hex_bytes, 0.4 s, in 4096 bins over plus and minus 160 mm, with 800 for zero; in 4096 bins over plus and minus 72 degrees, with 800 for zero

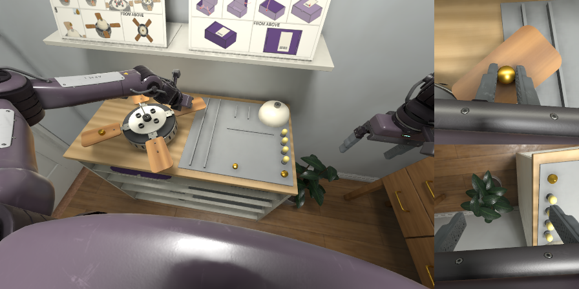R 419 405 240, 0 100 0, -98 0 18, 110. L -139 544 577, 20 80 57, 94 0 -34, 23. Base. Head 10 57. Camera 1497, 0 84 54, 100 0 0

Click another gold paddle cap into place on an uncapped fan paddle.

8007FC8018008008000007EA804829800800800FFF800800800800800
